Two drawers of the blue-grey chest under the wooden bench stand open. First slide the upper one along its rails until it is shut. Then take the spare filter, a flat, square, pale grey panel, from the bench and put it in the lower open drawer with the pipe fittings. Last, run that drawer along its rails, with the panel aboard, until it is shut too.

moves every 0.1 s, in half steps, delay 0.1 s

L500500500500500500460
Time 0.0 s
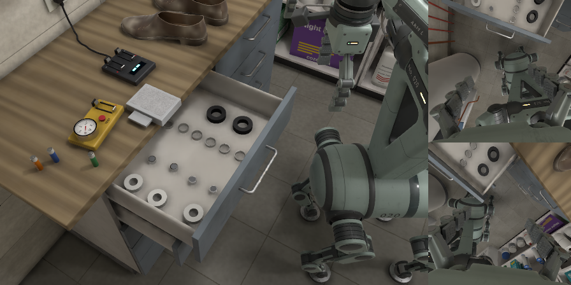C553 R546645472500600500504500600116e607606527 L552633383500600500504500600116e595595314

L500506500500502500460
L497518501500504500460e489512491
L494538501501506503500e476526482
L490558501502510504460
L489578503502514504460
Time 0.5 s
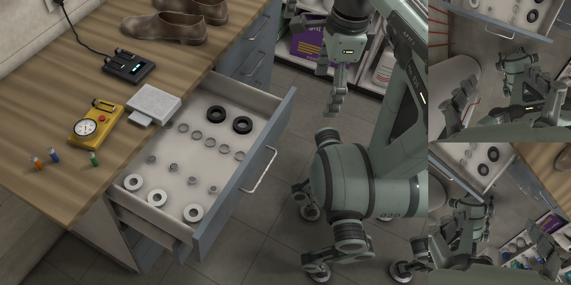C553 R546645472500600500504500600116e607606527 L551641383498600500509500600092e592600310

L486594503501516506460
L483602504501516506460e480532478
L485602502501518506460e481530481
L486602503503518507460e478532482
L486602503503518507467e475534484
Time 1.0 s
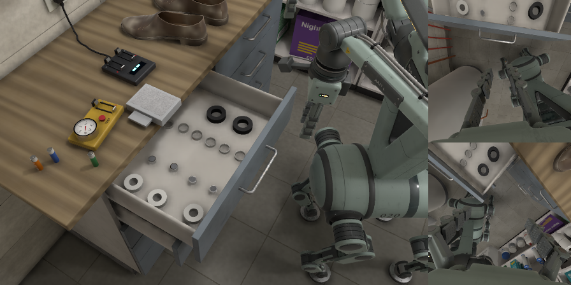C553 R546645472500600500504500600116e607606527 L547669384493600502525499597019e585609305

L485602502503518507500e474536489
L483602504503518507500e472536492
L485602505501518506500e470536495
L486602503501518506500e468536499
L483602504503518507500e468536502
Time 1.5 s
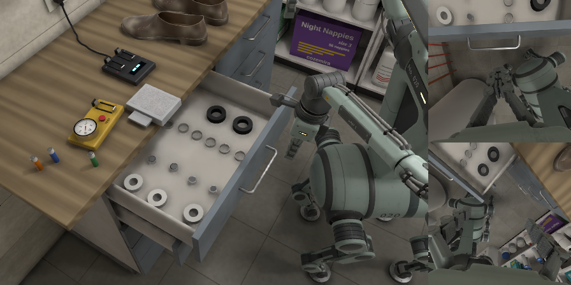C553 R546645472500600500504500600116e607606528 L542698385489599506542500591000e577619303

L481600504503518507500e466536505
L481588507501516506500e467536508
L483570508502512504500e472530511
L480546509502508504500
L476522511501504506500
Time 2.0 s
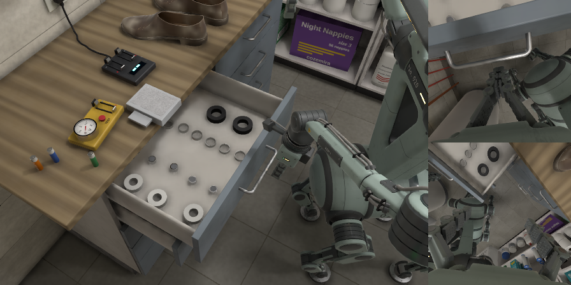C553 R546645472500600500504500600116e607606527 L537720387486599510554500584000e568627306

L471508517501500506500
L466500521504500505500
L454500528506500509500
L435500540507500511500
L423500548509500515500e471506536
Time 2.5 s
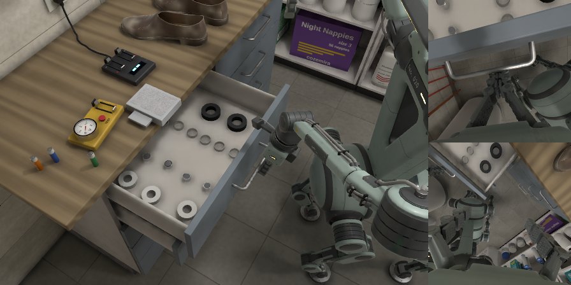C553 R546645472500600500504500600116e607606527 L527721394480597513554500584000e563629311

L416500551511500516500e470504540
L415498553511500516500
L415498553511500516500
L415498553511500516500
L418498552510500518500e474514542
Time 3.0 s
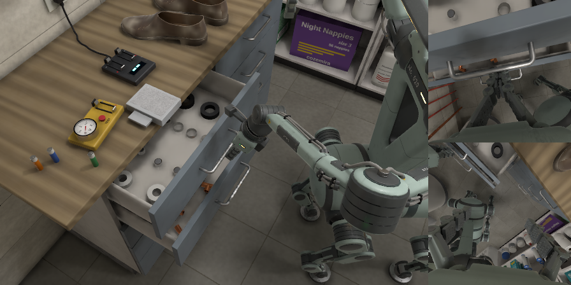C553 R546645472500600500504500600116e607606528 L504722409466591523554500584000e554633322

L419498551510500518500e475514543
L419498551511500516500e476520542
L423498548511500516500e477522540
L429498545509500515500e480522539
L441498538507500511500
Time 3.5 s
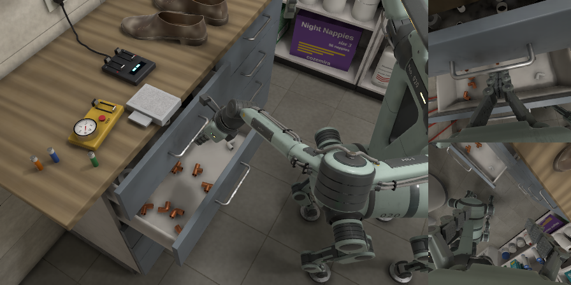C553 R546645472500600500504500600116e607606527 L482722423452582531554500584000e548639334

L451498529505500508500
L465498523503500507500
L474498515504498505500
L488500509
hold
